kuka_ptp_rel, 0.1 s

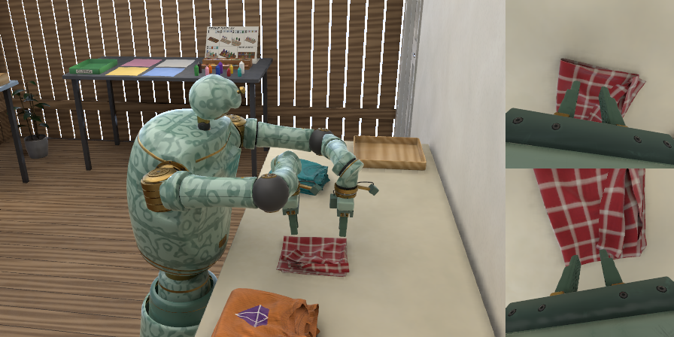R joints 112 8 -99 114 -122 97 63, 392 31 86, 12 2 -99, 24 -97 1, 32. L joints 96 20 -81 88 125 -119 -59, 536 66 86, -3 0 -100, 23 -97 0, 32. Torso joints 223. Base. Camera 799 -1363 919, -33 86 -40, 94 35 -3

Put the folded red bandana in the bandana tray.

R: PTP_REL {A1 -1.01, A2 -2.39, A3 -0.21, A4 -1.99, A5 0.00, A6 -0.22, A7 0.28}
L: PTP_REL {A1 -1.07, A2 2.59, A3 0.17, A4 2.46, A5 -0.81, A6 0.52, A7 -0.51}
